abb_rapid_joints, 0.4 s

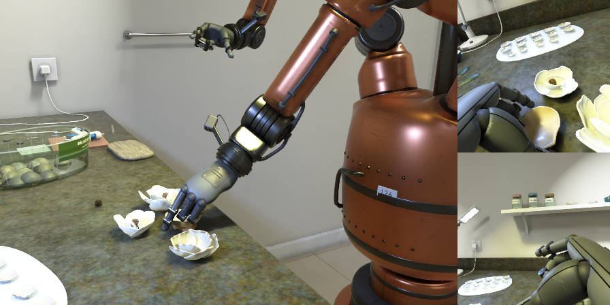R joints 38 16 -6 128 -81 -69 72, 437 -283 282, 44 80 -42, 87 -25 43, 61, tips 13 -10 103, 13 89 104, 5 38 72, -9 34 71. L joints -7 67 2 89 42 -31 -3, 638 27 19, 30 -43 -85, -82 -57 0, 48, tips 12 2 105, 12 -81 105, 5 -37 62, -8 -34 55. Torso joints 229. Camera 864 659 328, -43 -86 -28, -89 45 0
T_ROB_R: MoveAbsJ [38.5,16.0,-5.9,128.2,-81.1,-68.9,72.1], vmax, fine, tool0;
T_ROB_R: g_MoveTo 61.2;
T_ROB_R: Set_thumb [12.6,-10.5,103.2];
T_ROB_R: Set_index [13.0,88.7,103.9];
T_ROB_R: Set_middle [5.0,37.9,72.0];
T_ROB_R: Set_ring [-8.9,34.2,70.7];
T_ROB_L: MoveAbsJ [-6.9,67.2,1.6,89.1,42.0,-31.1,-2.7], vmax, fine, tool0;
T_ROB_L: g_MoveTo 48.0;
T_ROB_L: Set_thumb [12.2,1.8,104.5];
T_ROB_L: Set_index [12.5,-80.7,105.1];
T_ROB_L: Set_middle [5.3,-36.9,62.0];
T_ROB_L: Set_ring [-8.3,-33.9,55.2];
Set_torso [228.7];

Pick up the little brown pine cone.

T_ROB_R: MoveAbsJ [38.4,16.4,-5.9,128.0,-80.9,-68.8,71.9], vmax, fine, tool0;
T_ROB_R: g_MoveTo 55.4;
T_ROB_R: Set_thumb [12.7,-5.5,104.2];
T_ROB_R: Set_index [12.7,83.8,104.9];
T_ROB_R: Set_middle [4.9,36.2,62.2];
T_ROB_R: Set_ring [-8.6,33.5,55.8];
T_ROB_L: MoveAbsJ [-7.0,66.9,1.6,89.4,42.0,-31.1,-2.7], vmax, fine, tool0;
T_ROB_L: g_MoveTo 48.1;
T_ROB_L: Set_index [12.5,-81.3,105.1];
T_ROB_L: Set_middle [5.3,-36.8,61.3];
T_ROB_L: Set_ring [-8.3,-33.8,54.9];
